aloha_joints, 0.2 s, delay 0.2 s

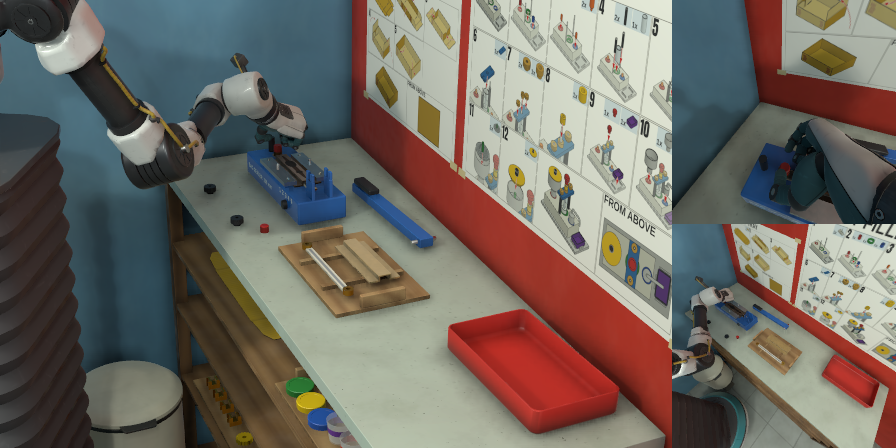R joints 19 21 75 1 -49 74, 592 -430 84, 49 28 -82, 49 -87 0, 16, tips 18 25 106, 17 68 107, 6 44 74, -10 40 66, -21 39 59. Torso joints 431. Base. Camera -1476 -768 859, 90 9 -42, 10 -99 0
[0.327, 0.367, 1.318, 0.024, -0.857, 1.284, 0.16, 0.018, 0.025, 0.106, 0.017, 0.068, 0.107, 0.006, 0.044, 0.074, -0.010, 0.040, 0.066, -0.021, 0.039, 0.059, 0.431, 0.000, 0.000, 0.000]

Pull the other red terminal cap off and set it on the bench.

[0.321, 0.366, 1.308, 0.020, -0.841, 1.287, 0.16, 0.018, 0.025, 0.106, 0.017, 0.068, 0.107, 0.006, 0.044, 0.074, -0.010, 0.040, 0.066, -0.022, 0.039, 0.059, 0.431, 0.000, 0.000, 0.000]
